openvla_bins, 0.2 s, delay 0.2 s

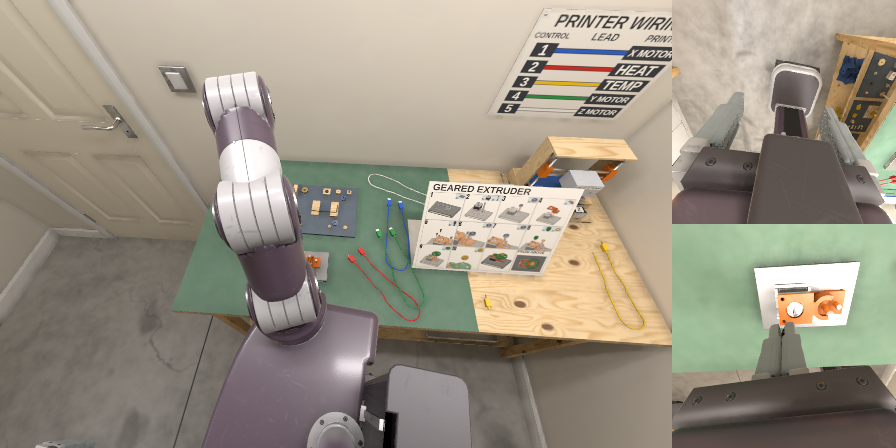R -138 99 818, 0 53 85, 100 -5 3, 5. L -466 443 467, 0 53 85, 18 -84 52, 94. Base. Head -79 58. Camera 1702, 0 -53 -85

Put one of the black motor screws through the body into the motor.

128 131 134 128 128 128 0 128 128 128 128 128 128 255 128 128 128 128 128
